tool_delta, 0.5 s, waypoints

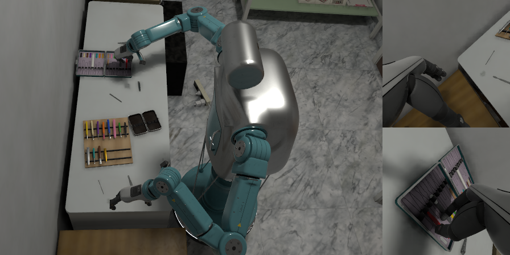R -132 1394 1328, 17 91 38, -98 17 2, 3, tips 15 34 125, 16 61 126, 7 44 72. L -41 1265 550, 0 100 0, 100 0 9, 96, tips 15 12 123, 21 -106 124, 4 -106 125. Base. Camera 1598, 10 82 57, 99 -13 0

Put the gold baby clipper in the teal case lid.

R499499492500500500504t500496500i500502500m500500502 B500500500
